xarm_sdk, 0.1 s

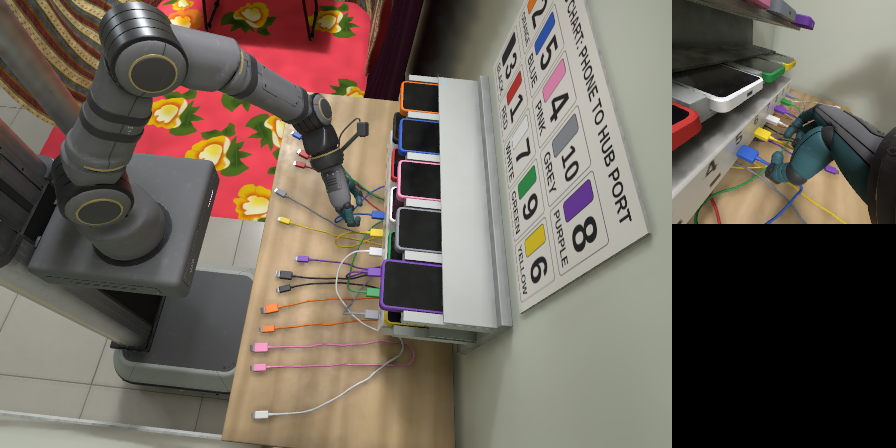R 497 88 100, 55 -5 -83, -1 -100 5, 14, tips 14 21 90, 14 58 91, 5 37 60. Base. Camera 459 -325 832, -1 46 -89, 99 10 4
arm.set_servo_cartesian([496.9, 87.6, 99.9, 176.3, -33.5, 1.3])
arm.set_gripper_position(147)
arm.move_thumb(14.3, 21.1, 90.1)
arm.move_index(14.1, 58.4, 91.2)
arm.move_middle(5.2, 36.9, 60.5)
base.move(0.0, 0.0, 0.0)

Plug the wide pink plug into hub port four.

arm.set_servo_cartesian([457.2, 33.1, 101.9, 170.8, -20.7, 1.1])
arm.move_thumb(14.1, 21.2, 90.2)
arm.move_index(13.7, 59.0, 91.1)
arm.move_middle(5.2, 36.5, 61.9)
base.move(-0.1, 0.0, 0.0)
